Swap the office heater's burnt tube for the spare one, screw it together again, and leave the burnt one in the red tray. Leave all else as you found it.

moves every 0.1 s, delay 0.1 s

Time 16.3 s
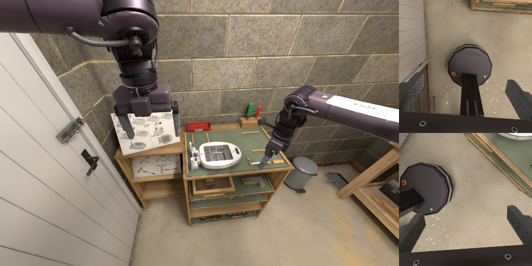C539 R570619351482598494557515581110e609538286 L468560322500600500600500509110e420490261 E495539

R511490508504495491500e487483507
R510490506503496492500e489486505
R509490505502497493500e490489505
R507493503502498495500e492492505
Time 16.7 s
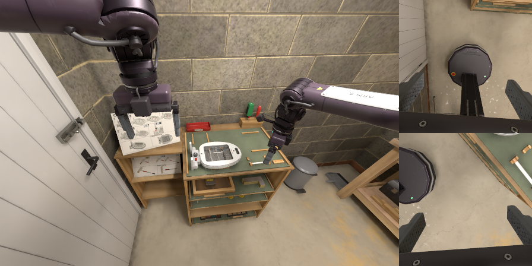C539 R575615355496600498552504585110e605530287 L468560322500600500600500509110e420490261 E495539

R504495502502499497500
R501497499
R499498498500500499500
hold
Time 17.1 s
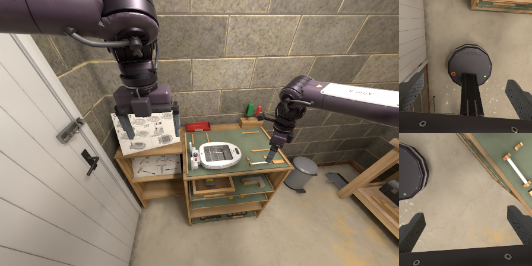C539 R577614356499600500552500586110e604528287 L468560322500600500600500509110e420491262 E495539

R499499499
hold
B500499501
B502495504
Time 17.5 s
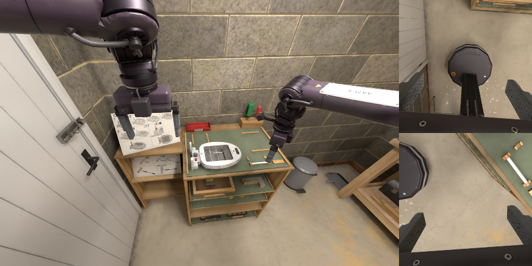C539 R577614356500600500552500586110e604528288 L468560322500600500600500509110e420491262 E495539

B505489509
B509483515
L502500501 B511477520
B514470525
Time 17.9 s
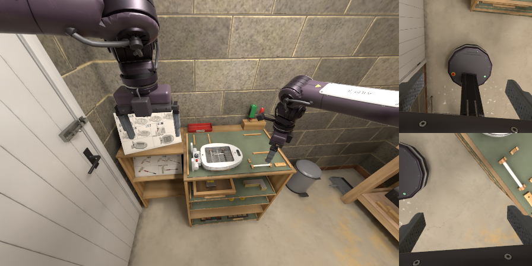C539 R578614356500600500552500586110e604528287 L468560323500600500600500509110e420491263 E495539

B517465529
B520461534
B522456538
B523452541
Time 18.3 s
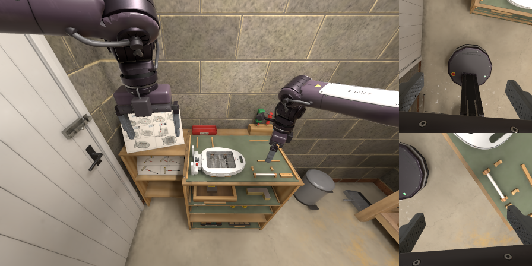C539 R577614356500600500552500586110e602528286 L468560323500600500600500509110e418491262 E495539

B525450543
B527448545
B528446547
B528444549
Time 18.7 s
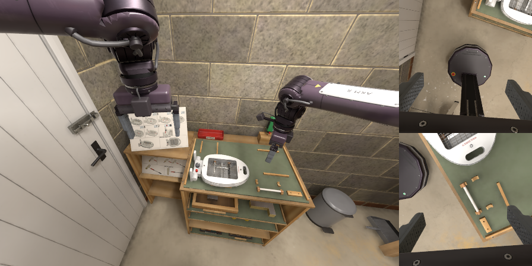C539 R577614356500600500552500586110e602528285 L468560322500600500600500509110e418491262 E495539

B528444549
B528444548
B528446547
B527447546
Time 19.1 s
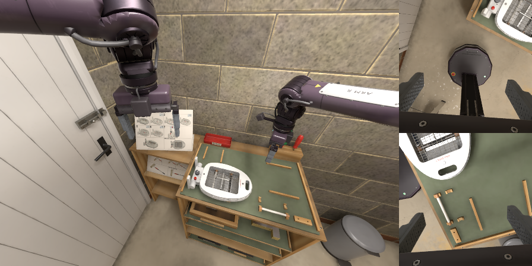C539 R577614356500600500552500586110e601528285 L468560322500600500600500509110e417491262 E495539

B525450543
B523453540
B522456538
B520460535
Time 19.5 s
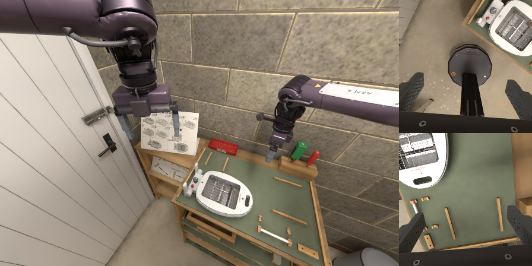C539 R577614356500600500551500586110e601528285 L468560322500600500600500509110e417491261 E495539

B517466530
B514471525
B511476520
B508482515
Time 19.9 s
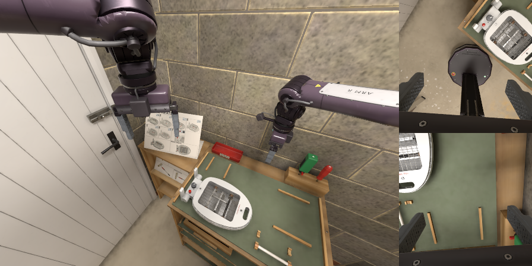C539 R577614356500600500551500586110e602528286 L468560322500600500600500509110e417491261 E495539

B505489510
B503495504
hold
hold
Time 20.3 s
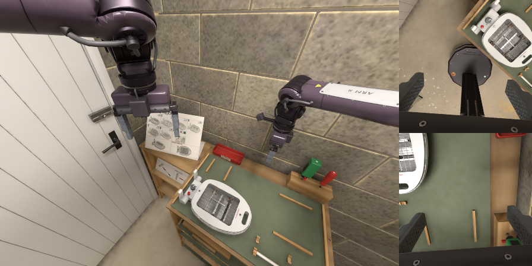C539 R577614355500600500551500586110e603528287 L468560322500600500600500509110e418491261 E495539

hold
hold
hold
E503505
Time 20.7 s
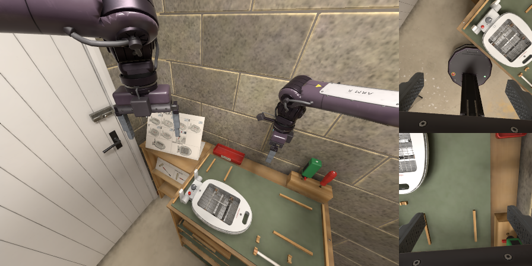C539 R577614356500600500552500586110e604528288 L468560322500600500600500509110e420491262 E495539

E516523
E531546
E540558
E533549
